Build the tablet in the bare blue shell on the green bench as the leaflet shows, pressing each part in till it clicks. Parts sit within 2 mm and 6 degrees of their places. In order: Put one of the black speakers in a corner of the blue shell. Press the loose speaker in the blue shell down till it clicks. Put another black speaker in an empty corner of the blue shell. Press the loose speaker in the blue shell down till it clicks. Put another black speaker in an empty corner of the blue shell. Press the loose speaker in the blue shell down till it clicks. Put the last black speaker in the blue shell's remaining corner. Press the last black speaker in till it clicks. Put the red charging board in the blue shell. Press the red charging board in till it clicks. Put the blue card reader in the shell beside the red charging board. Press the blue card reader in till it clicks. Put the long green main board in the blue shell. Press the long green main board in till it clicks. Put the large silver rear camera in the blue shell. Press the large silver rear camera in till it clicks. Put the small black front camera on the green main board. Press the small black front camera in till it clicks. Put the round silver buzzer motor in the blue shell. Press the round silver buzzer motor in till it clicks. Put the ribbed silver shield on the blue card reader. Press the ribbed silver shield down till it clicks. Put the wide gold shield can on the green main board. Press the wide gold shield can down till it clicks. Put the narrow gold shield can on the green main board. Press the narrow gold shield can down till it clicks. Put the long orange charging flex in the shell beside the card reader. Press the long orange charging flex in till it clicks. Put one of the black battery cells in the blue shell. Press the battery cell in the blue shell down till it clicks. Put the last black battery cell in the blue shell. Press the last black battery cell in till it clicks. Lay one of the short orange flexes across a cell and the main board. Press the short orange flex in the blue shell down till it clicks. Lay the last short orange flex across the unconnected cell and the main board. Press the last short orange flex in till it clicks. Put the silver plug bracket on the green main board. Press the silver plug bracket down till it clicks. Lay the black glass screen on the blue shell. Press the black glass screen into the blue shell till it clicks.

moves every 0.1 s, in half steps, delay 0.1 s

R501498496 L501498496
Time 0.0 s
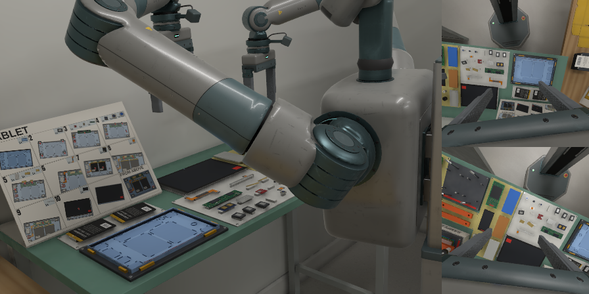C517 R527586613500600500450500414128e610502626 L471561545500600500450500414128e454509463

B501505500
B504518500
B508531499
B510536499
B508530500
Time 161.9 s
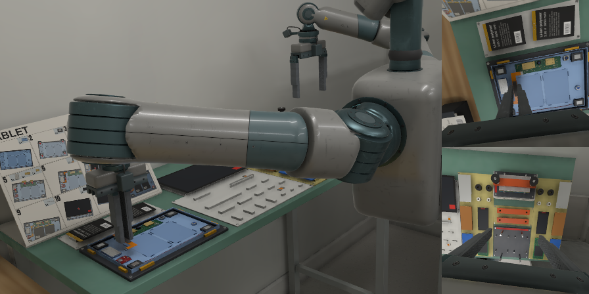C517 R574588678500600500576500565128e653548662 L437631510498600498571503570011e457544430

hold
hold
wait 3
L502506498
L502514498
L502516498
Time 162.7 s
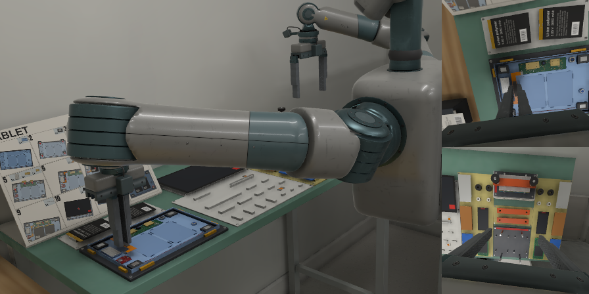C517 R574588678500600500576500565128e653548662 L437632509498600497570504571011e457545430

L500512498
hold
L500502498502500500510
L502500498502500500506
hold
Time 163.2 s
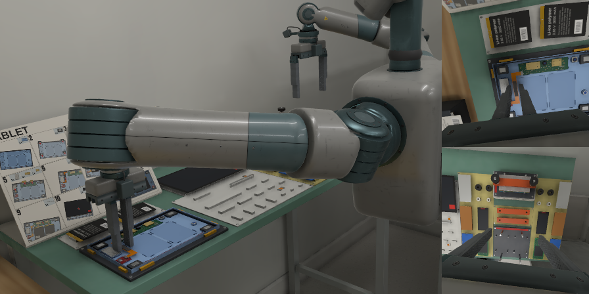C517 R574588678500600500576500565128e653548662 L437634509497600498570503571017e457546430

L502498498500500500500
L500498498
hold
hold
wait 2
L502490498503500497500
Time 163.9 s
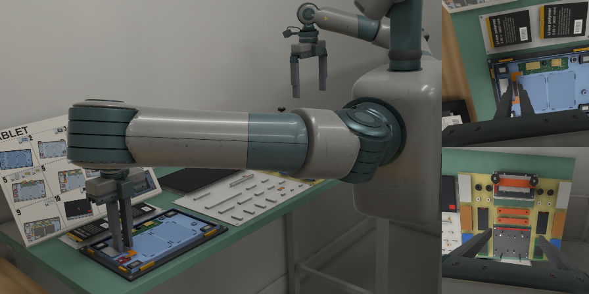C517 R574588678500600500576500565128e653548662 L437634509498600498570503571017e457546430

L502482498505500495483
L500482498505500495500
L500488498
hold
hold
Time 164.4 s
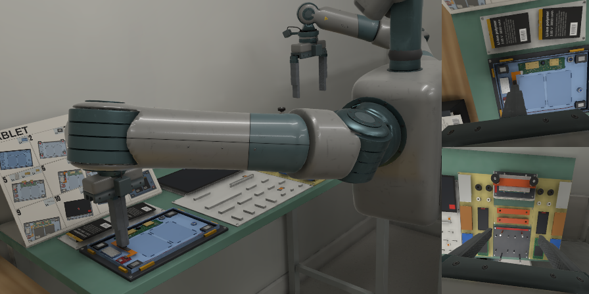C517 R574588678500600500576500565128e653548662 L437632509500600500570500571000e457546428

L502504500
L502512498
L502522498
L500528498
L500524498
hold
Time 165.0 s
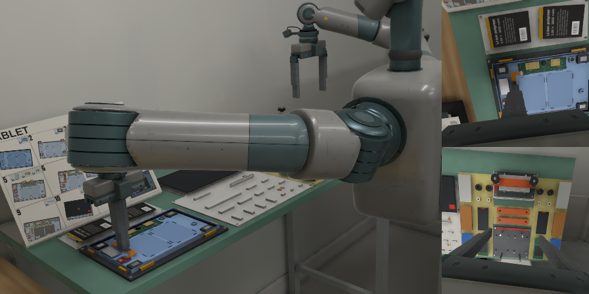C517 R574588678500600500576500565128e653548662 L437634509500600500570500571000e457547429

hold
hold
hold
hold
L500490498
L500466502500498500540
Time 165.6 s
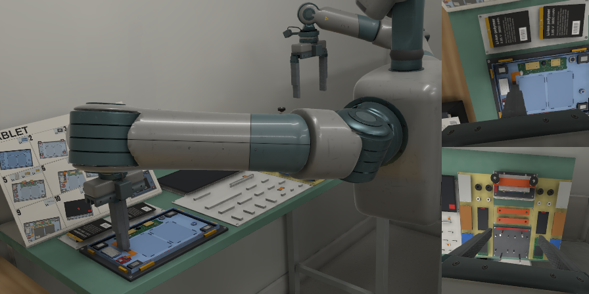C517 R574588678500600500576500565128e653548662 L437634509500600500570500571000e457547429

L501452516500484500540e501474515
L501448535502466500540e499464535
L502464558500448500540e491468559
L500480578500436500526
L497490589500430500500
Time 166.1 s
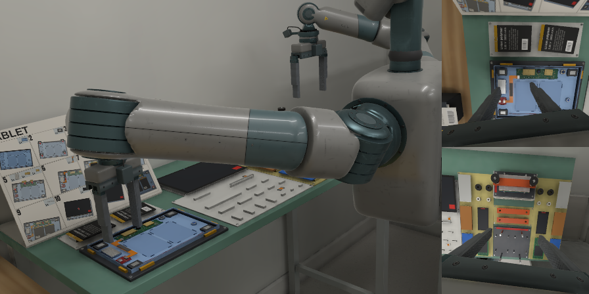C517 R574588678500600500576500565128e653548662 L437627517500600500551500586082e456541436

L498496596500426500500
L498498596500426500500
L498498596502424502500
L498498596502424502500e496486604
L498498596502424502500
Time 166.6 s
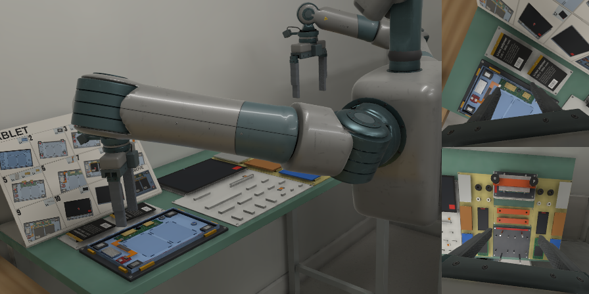C517 R574588678500600500576500565128e653548662 L436626537500600500501500600082e454539456

L498500596500426500500
L498500594502426500500
L498502585502426500500
L499506573502430500500
L499510553500442500500
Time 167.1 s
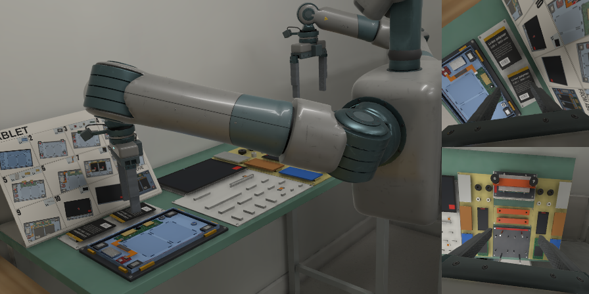C517 R574588679500600500576500565128e653548662 L435627555500600500451500587082e455538475

L501514535500458500500
L500510518
L501504506502488502500
hold
hold
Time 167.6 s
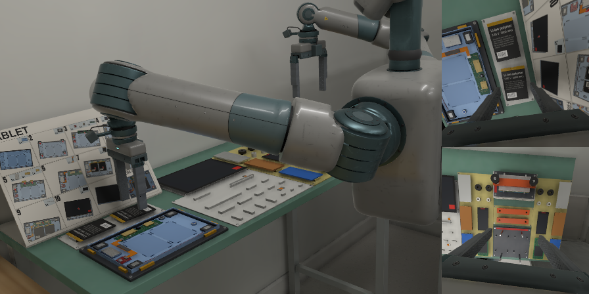C517 R574588678500600500576500565128e653548662 L435629560500600500436500577082e455538480

hold
hold
hold
L495512493
L490524490
L490530490
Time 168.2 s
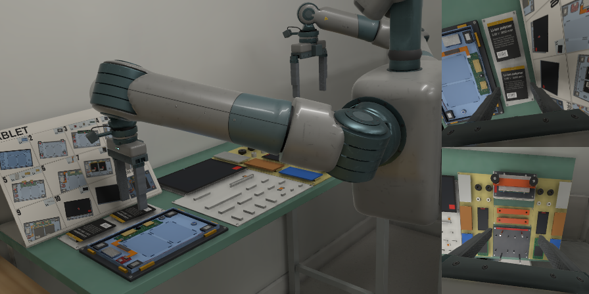C517 R574588678500600500576500565128e653548662 L435630560500600500436500577082e455539480

L493526492
L499518496
L501510496
hold
L500502498
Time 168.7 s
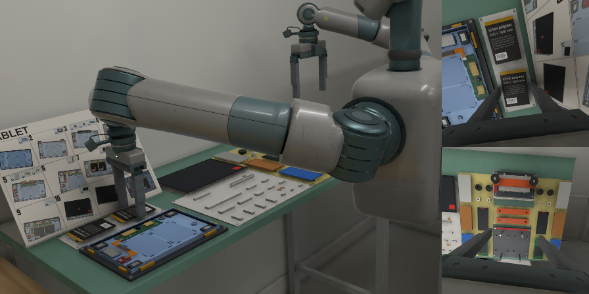C517 R574588678500600500576500565128e653548662 L434634559500600500436500576082e454541480

L500500498
L500500498500500500476
hold
hold
hold
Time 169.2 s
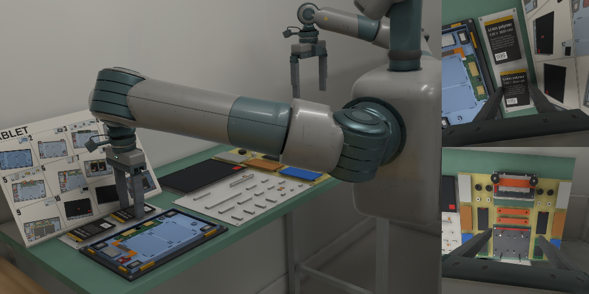C517 R574588678500600500576500565128e653548662 L434635559500600500436500576069e454541480

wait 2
L501478496
L504460493500504500500
L507450479500516500500
L514456464500534498500e503474468
L519470443498550498500e499482449
L526482428498564498500
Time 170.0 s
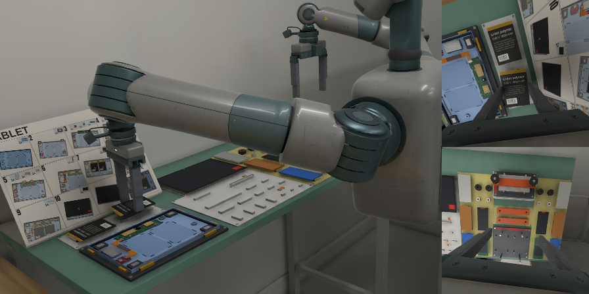C517 R574588679500600500576500565128e653548662 L435628556500600500444500583069e455537474

L529492414498570500500
L532496411498574500500
L532498409498576500500
L532498409498576498500
L532498411498574498500
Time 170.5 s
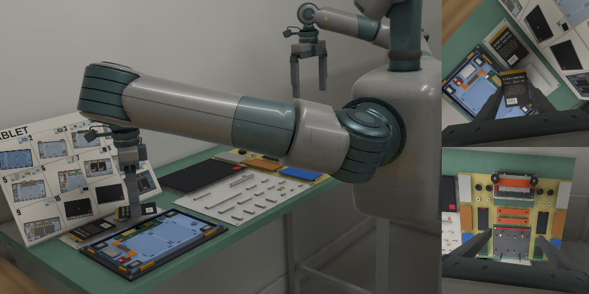C517 R574588678500600500576500565128e653548662 L441627539499600499491501600069e454537457

L530498410498574500500
L532498411498574500500e509506418
L532500411498576500500
L530512418496574499500
L525524430498570502500
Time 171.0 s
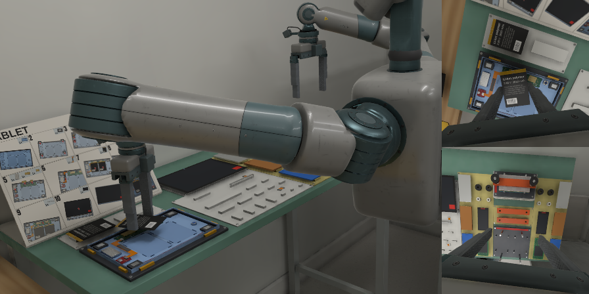C517 R574588678500600500576500565128e653548662 L447627520499600498547502588069e456539439

L519528449498558500500
L512524464498542500500
L507514479500524500500
L504506491500512500500
hold
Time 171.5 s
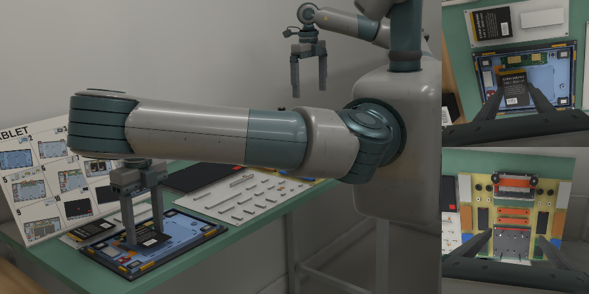C517 R574588678500600500576500565128e653548662 L450631513498600498570503571069e457543432

hold
hold
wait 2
L500508498
L500516498
L501516496
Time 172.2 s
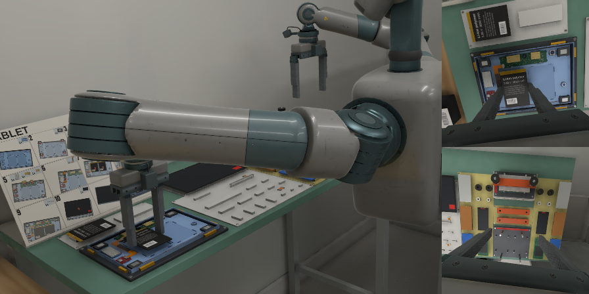C517 R574588678500600500576500565128e653548662 L450632513498600498570503571069e456543432

L500512498
hold
L500502498500500502510
L500500498500500502506
hold
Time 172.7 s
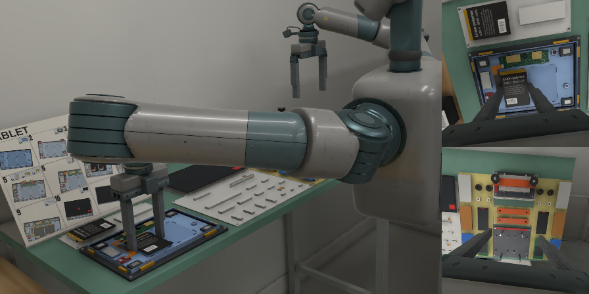C517 R574588678500600500576500565128e653548662 L450634513498600497570504571076e456544433

hold
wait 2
L502490498503500497500
L502484498505500495460e504494489
L500484498505500495460
L500490498505500497460
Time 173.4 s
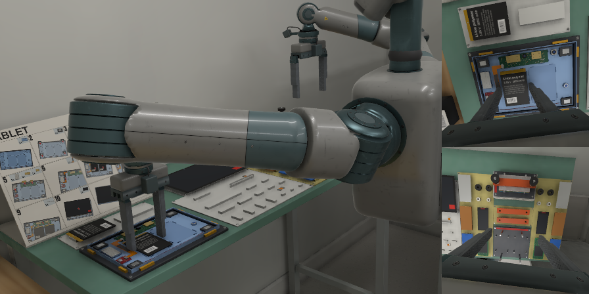C517 R574588678500600500576500565128e653548662 L450633513499600499570502571060e457543431

L500496498502500498460
L500498498500500498465
L500498498500500500500
hold
hold
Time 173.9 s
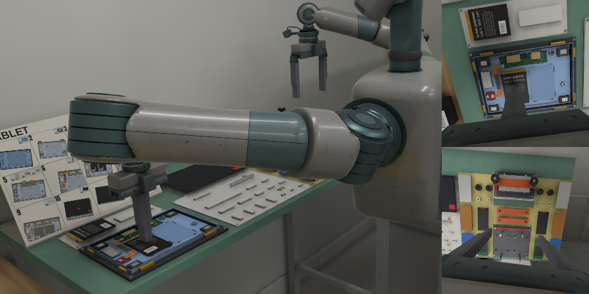C517 R574588678500600500576500565128e653548662 L450632513500600500570500571000e457543431

hold
L502504498
L502512498
L502522498
L500526498
L500522498
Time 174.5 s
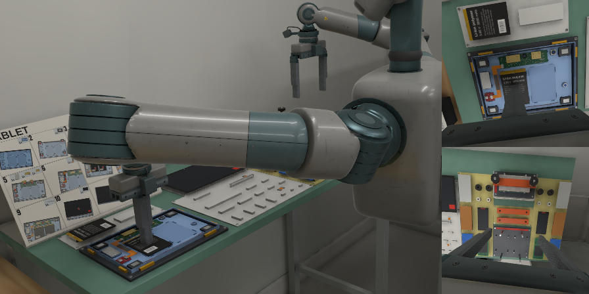C517 R574588678500600500576500565128e653548662 L450634513500600500570500571000e457544431

hold
hold
hold
L498490498
L496464499500504498540
L485452505500518500540
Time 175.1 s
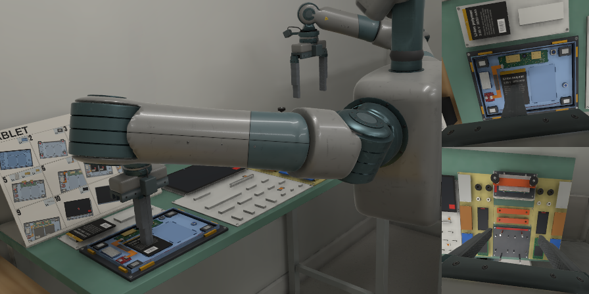C517 R574588678500600500576500565128e653548662 L450634513500600500571500571000e457544431

L473448513502536500540e501478513
L458464524500554500540
L442478532500568500539
L430490538500576500500
L426496541500578500500
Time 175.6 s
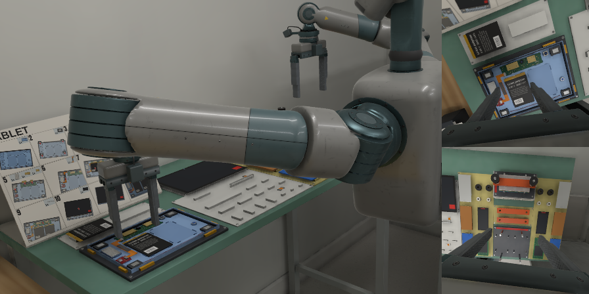C517 R574588678500600500576500565128e653548662 L442627517500600500589500546083e456542436

L424498541502580500500
L424498541502580500500
L424498541502580502500e487512563
L426500541502580502500e488512565
L426498541502580502500e489512569
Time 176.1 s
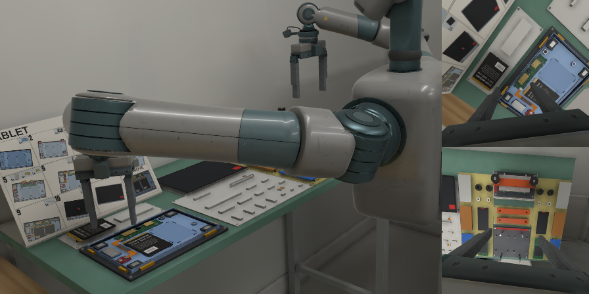C517 R574588678500600500576500565128e653548662 L427627526501600500600499492083e453545447

L426500539502580502500
L433504537502580502500
L442508531502576502500
L458512522500562502500
L471512512500546502500
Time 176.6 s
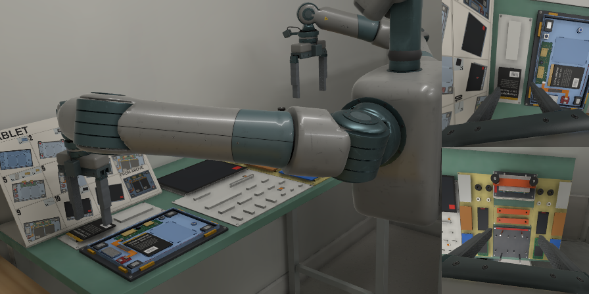C517 R574588678500600500576500565128e653548662 L413627534501600500581500441083e451549459

L484510507500528502500
hold
L498500500
hold
hold
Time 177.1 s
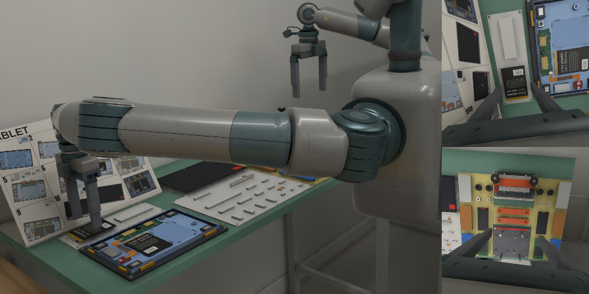C517 R574588678500600500576500565128e653548662 L410629535500600500570500429083e451550461

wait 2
L506512501
L511522506
L511528506
L507526504
L504518501
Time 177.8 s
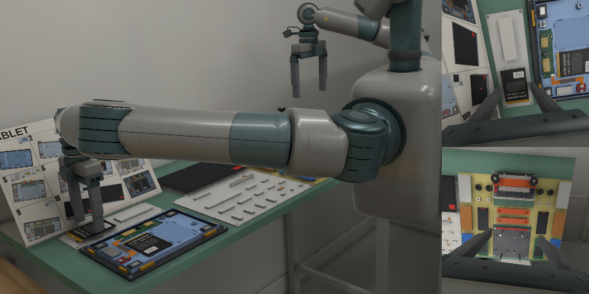C517 R574588678500600500576500565128e653548662 L411633536500600500571500429083e451552462

L502510498
L500504498
L500502498
L500500498500500500475
hold
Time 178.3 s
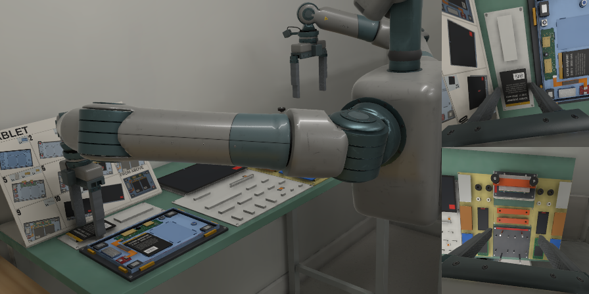C517 R574588678500600500576500565128e653548662 L411634537500600500571500429069e451553462

hold
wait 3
L503480497
L507462497500502500500
L520450494500516500500
L539454492500536498500
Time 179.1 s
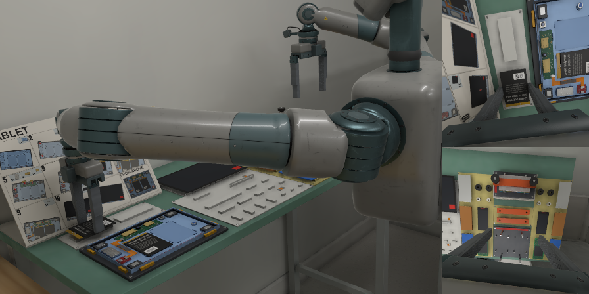C517 R574588678500600500576500565128e653548662 L412630537500600500569500428069e451551461

L563468485500554498500e504478470
L582484481498568498500
L594492479498576498500
L601496479498578498500
L601496479498580498500
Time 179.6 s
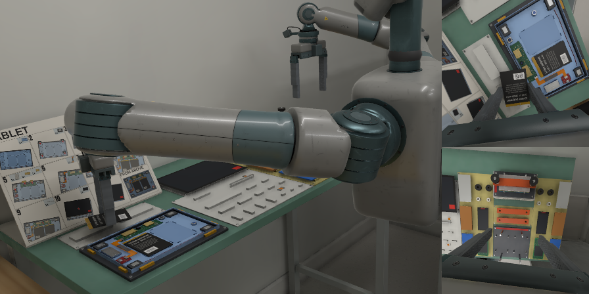C517 R574588678500600500576500565128e653548662 L430627533500600499525499403069e452547453

L601498479498580500500
L603498479498580500500e503496476
L603498479498580500500e503496478
L603498479498580498500e503494484
L601502479498580498500
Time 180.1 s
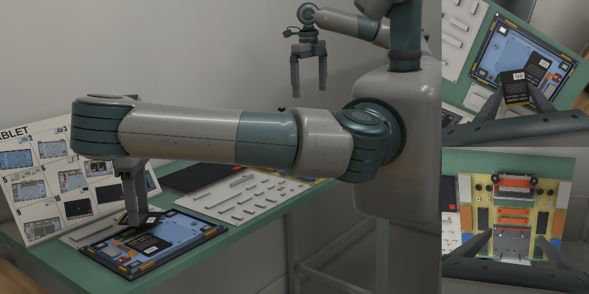C517 R574588678500600500576500565128e653548662 L448626530499600498475498403069e453546447

L590512481498578500500
L577522484498574500500
L558526488498562500500
L541524490498546500500
hold
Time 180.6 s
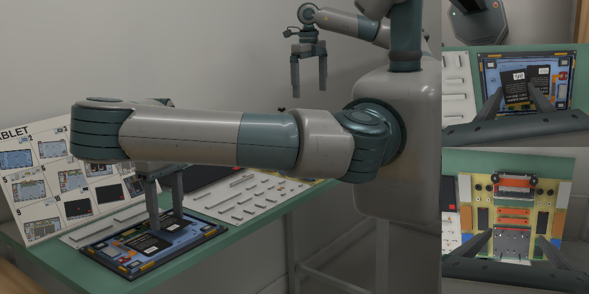C517 R574588678500600500576500565128e653548662 L462630527498600498433497426069e453548446

L511506496500512500500
hold
hold
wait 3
L501508496
L503516497
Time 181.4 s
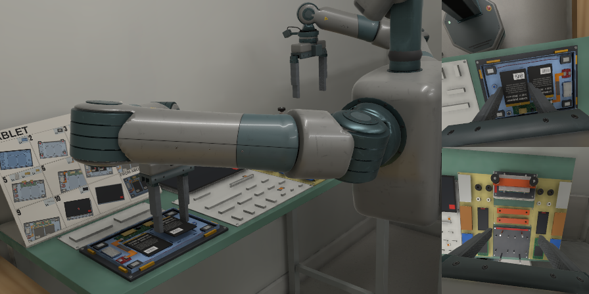C517 R574588678500600500576500565128e653548662 L464631527497600498429497429069e452549446

L503518497
L500512498
L500506498
L500502498500500500510
L500500498500500500506
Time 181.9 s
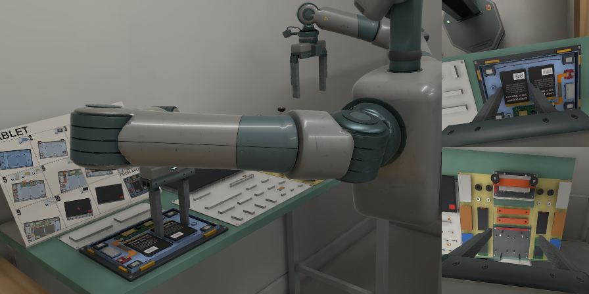C517 R574588678500600500576500565128e653548662 L464634527497600498429497429069e452551446

hold
hold
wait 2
L502492498503500497500
L502484498505500495460e503494488
L501484496505500495460e503494486
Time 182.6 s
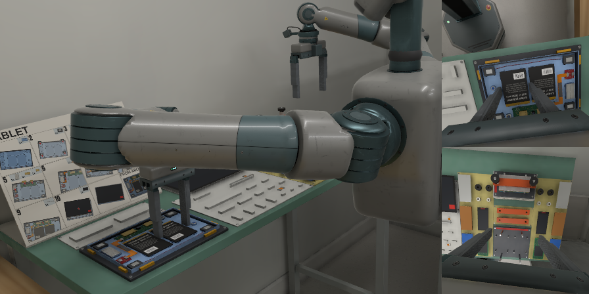C517 R574588678500600500576500565128e653548662 L464634527498600498429497429075e452550445

L500490498505500497460
L501496496502500498460
L500498498
hold
hold
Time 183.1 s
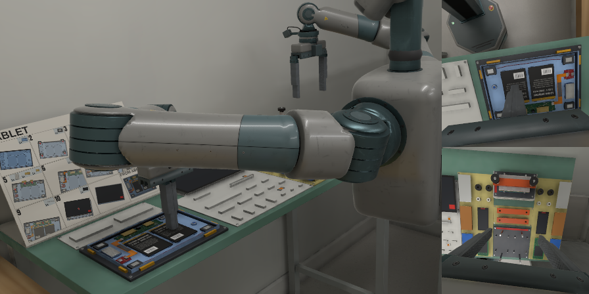C517 R574588678500600500576500565128e653548662 L464632527500600500429500429000e453550444

L500504498
L500512498
L501522496
L501528496
hold
L501520496
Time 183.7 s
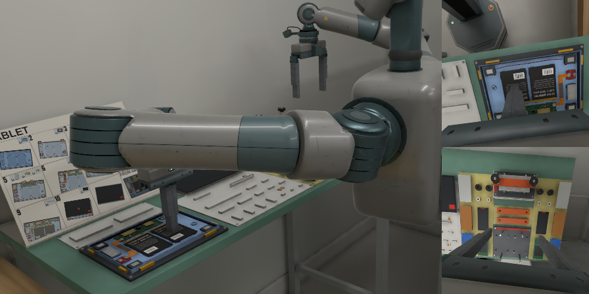C517 R574588678500600500576500565128e653548662 L464634527500600500429500429000e452551444

hold
hold
L500490498
L503464503500500500524
L511450517500500500500
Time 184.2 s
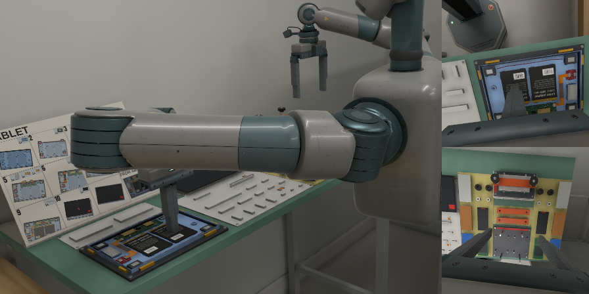C517 R574589679500600500576500565128e653548662 L464634527500600500429500429010e452551444

L521444533e501464541
L538462561e497468571
L549480586500498500500e496476604
L557494606e498484624
L563498616
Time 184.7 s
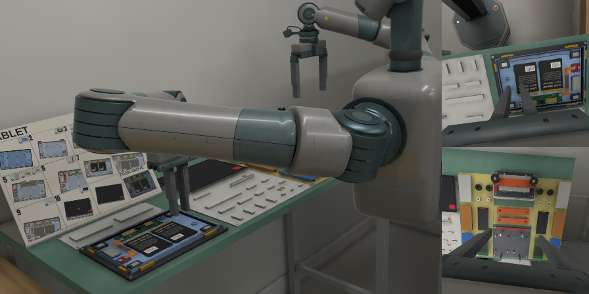C517 R574588678500600500576500565128e653548662 L471627540500600500430500429024e452545458

L566498621
L570498621500498500500
L570498621e523496640
L568498621502498500500e532496638
L568498621e537496631
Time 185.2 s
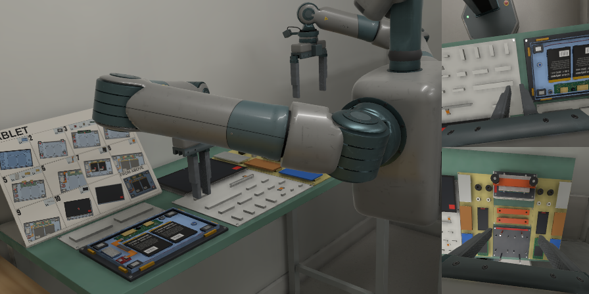C517 R574588679500600500576500565128e653548662 L484626565500600499431499428024e455543487

L568498621502498500500
L568498621
L568498623502498500500
L568498623
L566498621502498500500
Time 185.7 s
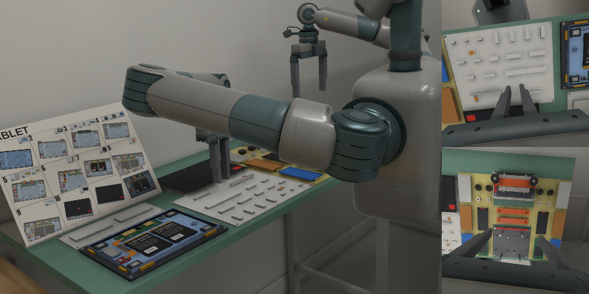C517 R574588679500600500576500565128e653548662 L497626590500600499431499427024e466544513

L565498616e572514612
L562500610502498498500e574514604
L553506595
L544512579504498501500
L531516556
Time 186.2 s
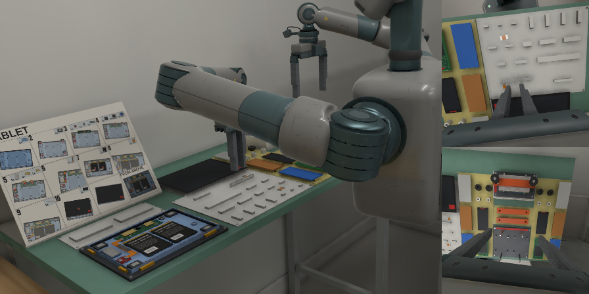C517 R574588679500600500576500565128e653548662 L510628613500600499432500426024e479547533

L521516535
L510512519502498500500
hold
hold
hold
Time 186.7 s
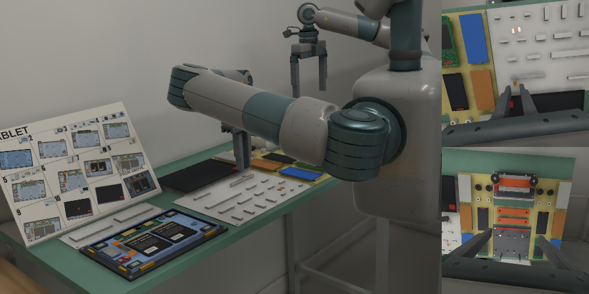C517 R574588678500600500576500565128e653548662 L511630617500600500433500426024e483549537

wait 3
L506512493
L509526488
L509534488
L506530491
L503522495
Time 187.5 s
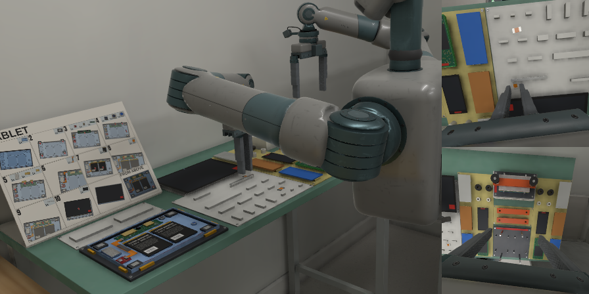C517 R574588678500600500576500565128e653548662 L513634616500600500433500426024e482552537

hold
L500506498
hold
L500500498500500500476
hold
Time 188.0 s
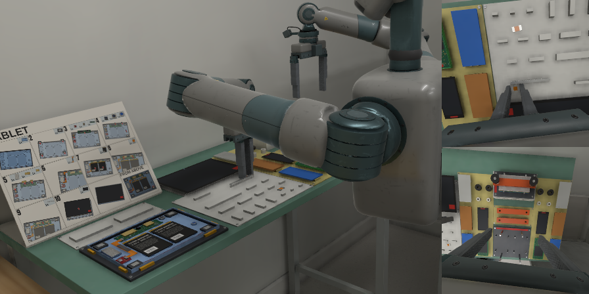C517 R574588678500600500576500565128e653548662 L513636616500600500433500426024e482553537

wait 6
L501496496
hold
hold
L501498496
hold
hold
L501472496
L497448493
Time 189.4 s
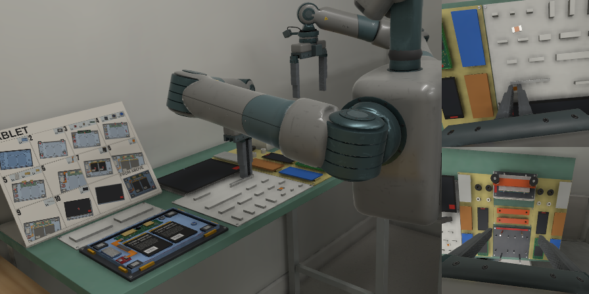C517 R574588679500600500576500565128e653548662 L513636615500600500433500426011e482552537

L488436481
L475446464500502500500
L457466442
L440482419
L425492402e432490410
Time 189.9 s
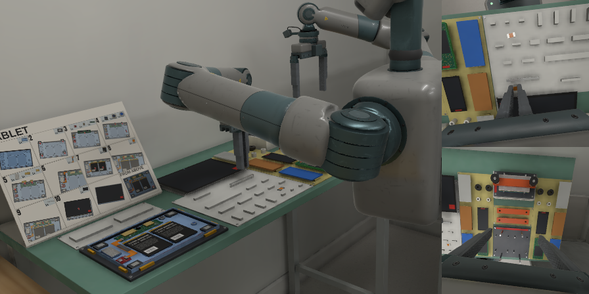C517 R574588678500600500576500565128e653548662 L508627610500600500433500426011e476547529

L415496390e430486397
L411498383498502500500
L410498378
L408498378
L408500378498502500500
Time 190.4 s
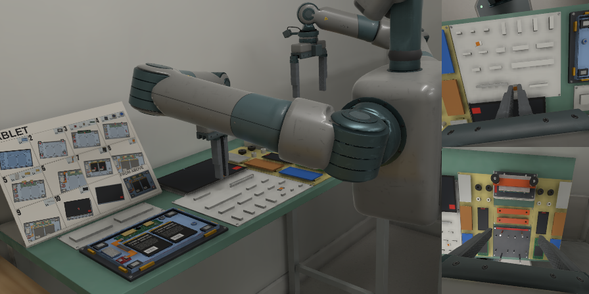C517 R574588678500600500576500565128e653548662 L491626588500600501432500427011e462545505

L407500380
L407500380e460502373
L407498380500502500500
L409498380
L410498378
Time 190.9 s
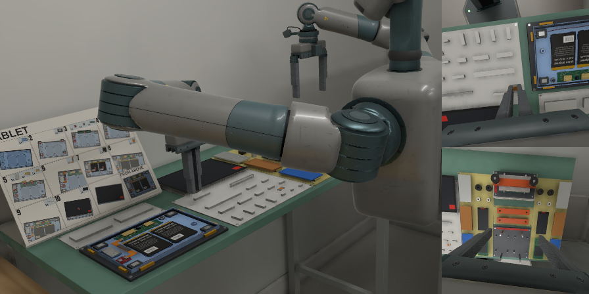C517 R574588678500600500576500565128e653548662 L472626564500600501431501428011e453545478

L408498378e487510379
L407498380498502502500e493508380
L409498382e499510383
L414498387e503512392
L420502395500502500500e507512403
